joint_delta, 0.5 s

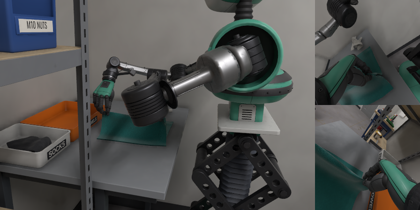R joints 55 19 -42 71 75 -83 -58, 538 -49 103, 0 0 -100, 0 100 0, 1, tips 15 36 125, 21 51 126, 3 53 125, -13 47 122, -27 49 110. L joints 67 37 -85 125 65 -57 1, 294 -57 106, 0 1 -100, -8 100 1, 0, tips 14 -38 125, 21 -52 126, 6 -52 126, -13 -47 121, -28 -49 110. Torso joints 305. Base. Camera 106 942 470, 20 -94 -29, -97 -22 5

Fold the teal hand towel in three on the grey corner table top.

R510593557522559423456499t505539480i498479490m502489495r500501500l500500500 L546313514391497453576500t506462479i498521490m498512493r500500500 B500500500
